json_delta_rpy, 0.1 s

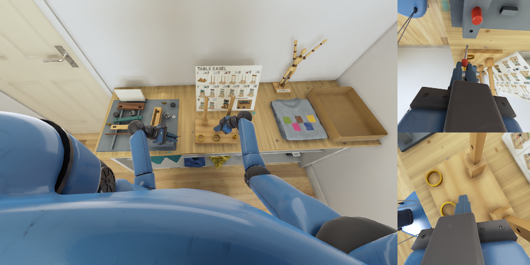R 571 3 795, 4 58 -81, 100 -8 0, 0. L 422 224 855, 25 -65 -72, 97 20 16, 12. Base. Camera 95 14 1593, 47 10 -88, 21 -98 0

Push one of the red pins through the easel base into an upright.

{"left": {"position": {"x": 3.7, "y": -5.6, "z": -3.4}, "rotation": {"roll": 2.8, "pitch": -1.1, "yaw": -2.7}, "grip": 0.00}}
